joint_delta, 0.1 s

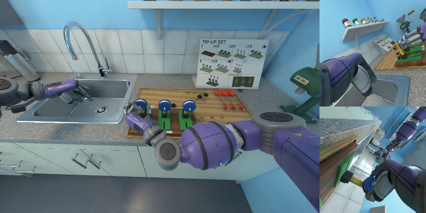R joints 92 24 -105 125 -37 -68 13, 473 93 123, 100 2 0, -1 100 9, 44, tips 15 16 124, 24 75 125, 6 75 125, -10 42 56. L joints 47 75 -22 91 132 -49 -59, 520 334 114, 28 -41 -87, -62 61 -49, 0, tips 21 -44 80, 17 -48 125, 6 -43 74, -10 -40 66. Torso joints 445. Base. Head 2 44. Camera 163 3 423, 72 3 -69, 4 -100 0

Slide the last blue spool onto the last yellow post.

R500500500500500500500485t501514498i499493499m500494498r500500501 Lt500500500i500500500m500500500r500500500
